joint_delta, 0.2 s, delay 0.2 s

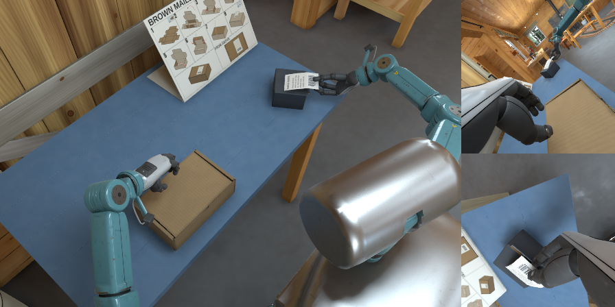R joints 0 74 7 67 -52 59 -76, 506 -577 920, 84 54 0, 0 0 -100, 0, tips 15 41 124, 21 53 125, 4 53 125. L joints 65 24 -40 86 87 -71 -37, 557 38 976, 7 -33 -94, -18 92 -34, 30, tips 15 -25 124, 21 -69 125, 4 -69 125. Torso joints 259. Base. Camera 119 324 1823, 36 -44 -82, -74 -67 3

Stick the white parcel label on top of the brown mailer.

R299499707616474477571500t500504499i500498499m500498500 L508507486500510510501501t500500500i500501500m500500500 B500500500
